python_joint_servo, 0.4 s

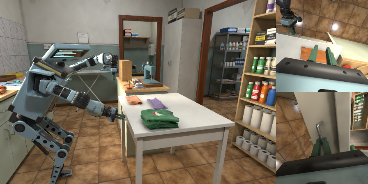R joints 108 37 -117 102 -10 -62 25, 641 -187 745, 92 4 -38, 38 1 92, 10. L joints 146 11 -102 68 -65 93 56, 581 53 1028, 0 -1 -100, -2 100 -1, 27. Torso joints 340. Base. Camera 507 -1433 1291, 20 95 -25, 98 -20 1
right.servo_j([1.886, 0.652, -2.039, 1.776, -0.166, -1.090, 0.433])
right.gripper.move(0.010)
left.servo_j([2.555, 0.195, -1.773, 1.178, -1.139, 1.623, 0.977])
left.gripper.move(0.027)
torso.move(0.340)
base.move(0.000, 0.000, 0.000)

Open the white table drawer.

right.servo_j([1.868, 0.688, -2.038, 1.865, -0.196, -1.156, 0.429])
right.gripper.move(0.000)
left.servo_j([2.556, 0.198, -1.773, 1.184, -1.139, 1.622, 0.980])
